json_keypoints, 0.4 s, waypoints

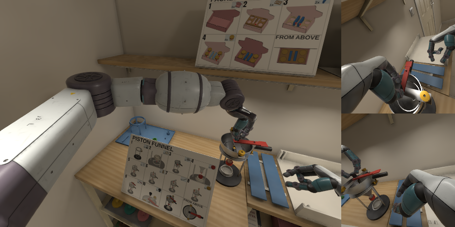R 517 -445 175, 27 71 -65, 93 -36 0, 10, tips 21 37 153, 23 80 154, 8 54 93. L 644 -257 285, 1 -1 -100, -58 82 -1, 17, tips 22 -39 152, 30 -76 154, 6 -76 154. Base. Camera 138 10 695, 85 9 -52, 10 -99 0
{"right": {"points": [483.9, -530.6, 252.5, 502.6, -439.8, 174.9, 530.5, -450.6, 174.7], "thumb": [21.0, 36.7, 153.2], "index": [23.2, 79.7, 154.5], "middle": [8.1, 54.4, 92.8]}, "left": {"points": [643.2, -256.3, 405.1, 633.5, -241.8, 284.9, 654.9, -272.2, 285.3], "thumb": [22.3, -38.6, 152.5], "index": [29.8, -76.2, 154.1], "middle": [5.9, -76.1, 154.0]}, "base": [0.0, 0.0, 0.000]}

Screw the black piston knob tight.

{"right": {"points": [484.7, -531.3, 252.4, 503.3, -440.4, 174.8, 531.4, -451.2, 174.6], "thumb": [21.0, 36.4, 153.2], "index": [23.0, 79.5, 154.4], "middle": [8.0, 54.5, 93.0]}, "left": {"points": [645.2, -254.4, 403.3, 642.7, -245.9, 283.2, 646.7, -267.8, 283.6], "thumb": [23.7, -57.3, 146.5], "index": [29.0, -63.4, 150.0], "middle": [6.4, -69.5, 151.7]}}
